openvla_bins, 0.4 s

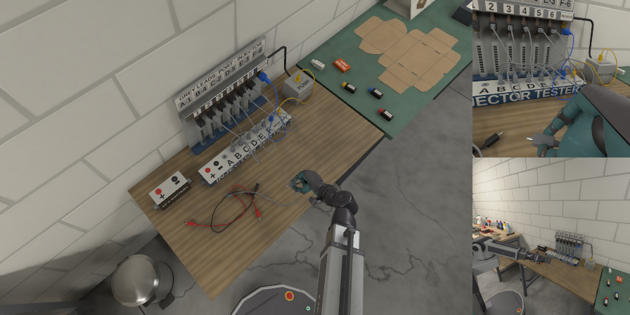R 225 105 1094, -52 31 80, -5 -94 34, 0, tips 15 37 121, 18 61 122, 7 32 70, -8 28 64, -17 31 56. Base. Camera 1949, -2 -43 -90

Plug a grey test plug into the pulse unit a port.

98 96 55 136 117 106 0 128 128 128 128 128 128 128 128 128 128 128 128 128 128 128 128 128 128
